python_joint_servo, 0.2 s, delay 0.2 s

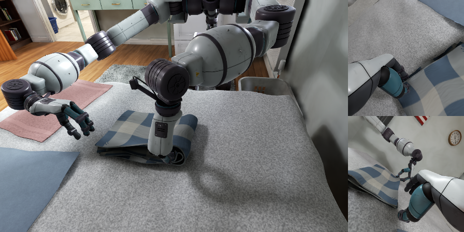R joints 109 43 -50 43 134 -85 -94, 951 -375 87, 18 55 -81, 9 82 57, 66, tips 22 14 153, 30 101 154, 6 102 155. L joints 134 7 -93 50 87 -82 41, 956 -64 75, -51 2 -86, -86 4 51, 1, tips 22 -45 152, 30 -66 154, 6 -68 153. Torso joints 126. Camera 1357 73 544, -75 -20 -63, -22 97 -5
right.servo_j([1.898, 0.746, -0.878, 0.755, 2.335, -1.480, -1.634])
right.gripper.move(0.066)
right.move_thumb(0.022, 0.014, 0.153)
right.move_index(0.030, 0.101, 0.154)
right.move_middle(0.006, 0.102, 0.155)
left.servo_j([2.331, 0.117, -1.625, 0.868, 1.524, -1.430, 0.708])
left.gripper.move(0.001)
left.move_thumb(0.022, -0.045, 0.152)
left.move_index(0.030, -0.066, 0.154)
left.move_middle(0.006, -0.068, 0.153)
torso.move(0.126)

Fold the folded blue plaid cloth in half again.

right.servo_j([1.898, 0.746, -0.878, 0.754, 2.335, -1.480, -1.635])
right.gripper.move(0.067)
right.move_index(0.030, 0.100, 0.154)
left.servo_j([2.331, 0.118, -1.625, 0.867, 1.522, -1.429, 0.705])
left.gripper.move(0.000)
left.move_thumb(0.024, -0.059, 0.147)
left.move_index(0.030, -0.057, 0.150)
left.move_middle(0.006, -0.065, 0.152)
